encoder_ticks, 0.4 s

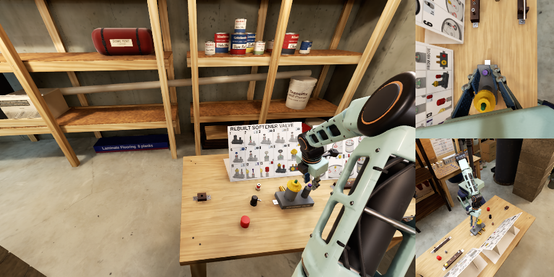R joints 50 33 23 104 -50 37 -100, 470 -368 127, 11 -38 -92, -96 -27 0, 30. Torso joints 301. Base. Camera 8 128 696, 83 -7 -56, -8 -100 0
2618,2420,2306,3233,1484,2472,913,30,301,0,0,2048

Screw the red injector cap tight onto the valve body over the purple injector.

2658,2357,2367,3234,1568,2537,811,33,301,0,0,2048
